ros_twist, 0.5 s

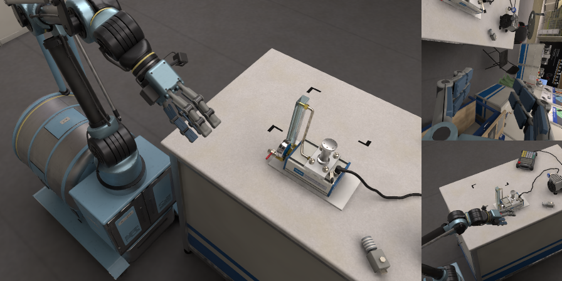R 724 -21 337, 81 5 -58, 58 -15 80, 81. Camera 1052 -384 899, -40 48 -78, 77 64 0

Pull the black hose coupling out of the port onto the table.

twist: {linear: {x: 0.104, y: 0.101, z: -0.032}, angular: {x: -0.74, y: -0.08, z: 0.67}}
gripper: {position: 0.020}
